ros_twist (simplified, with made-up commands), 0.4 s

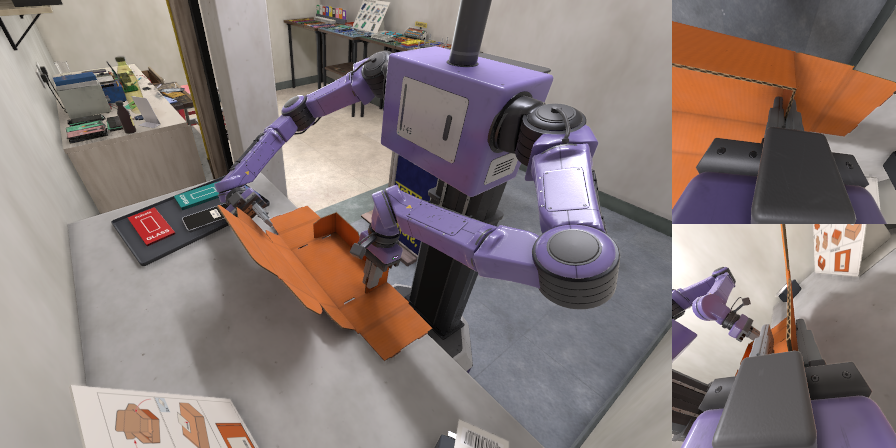R 537 -110 939, -1 100 1, 87 1 -50, 35. L 357 113 847, 17 0 -98, -6 100 -1, 6. Base. Camera 724 529 1465, -42 -66 -63, -84 54 0

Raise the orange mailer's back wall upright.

right_twist: {linear: {x: -0.001, y: 0.000, z: 0.001}, angular: {x: 0.00, y: -0.02, z: 0.00}}
right_gripper: {position: 0.035}
left_twist: {linear: {x: 0.000, y: 0.000, z: 0.000}, angular: {x: 0.00, y: 0.00, z: 0.00}}
left_gripper: {position: 0.000}
cmd_vel: {linear: {x: 0.000, y: 0.000}, angular: {z: 0.000}}
